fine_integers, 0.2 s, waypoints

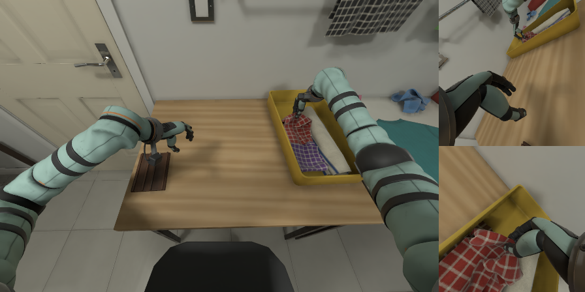R 659 -335 75, -24 0 -97, 97 2 -24, 0, tips 13 37 103, 17 47 105, 3 44 103. L 446 112 153, 10 -9 -99, -77 63 -13, 40, tips 13 -13 104, 18 -66 105, 3 -66 105. Base. Head 0 46. Camera 143 0 551, 59 0 -81, 0 -100 0
65854,-33520,7464,-20701,-21105,2612,0,1329,3693,10302,1720,4686,10509,347,4405,10330,44606,11249,15329,-13173,27828,-1892,3991,1252,-1320,10447,1799,-6574,10522,336,-6569,10522,0,0,0,-10,7990

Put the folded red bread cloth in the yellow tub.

66835,-33551,6569,-20740,-21148,2535,0,1730,6477,8608,1643,2488,9357,393,3788,10016,44592,11220,15338,-13158,27855,-1909,3976,1252,-1303,10446,1801,-6502,10520,332,-6606,10522,19,-2,0,-10,7986
